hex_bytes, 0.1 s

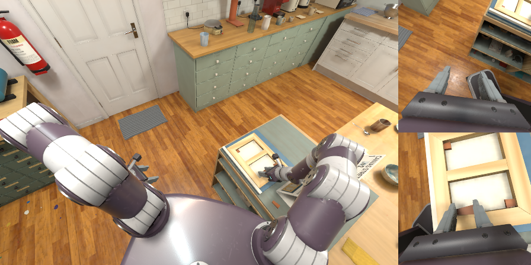R 372 866 353, -26 86 43, 85 0 52, 39. L -230 718 282, 39 82 42, 73 1 -68, 66. Base. Camera 930, 0 81 59, 100 0 0

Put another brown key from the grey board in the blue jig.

7E07FC834800800800B108008008008008008004D4800800800
